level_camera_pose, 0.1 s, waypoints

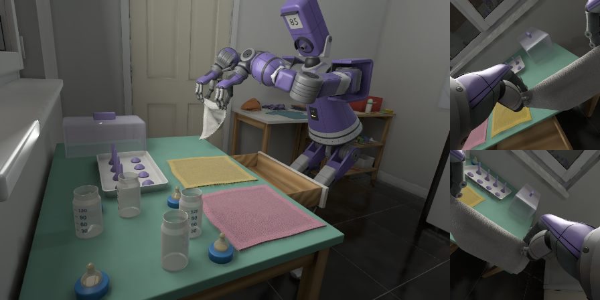R -83 165 1296, 0 100 0, -88 0 -47, 2, tips 15 42 123, 20 59 126, 3 58 126, -13 52 122. L 6 164 1127, 0 100 0, 88 0 47, 1, tips 16 -42 122, 22 -59 125, 4 -58 124, -12 -53 122. Base. Camera 1142, 2 30 95, 100 -7 0
R479541574500600500412500453002t500500500i500500500m500500500r500500500 L502541532500600500588500547001t500500500i500500500m500500500r500500500 B500500500

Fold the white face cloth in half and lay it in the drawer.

R479541574501600500412501453000t504525488i500483493m501490495 L502541532500600500588500547000t502478489i498518493m500507497 B500499500
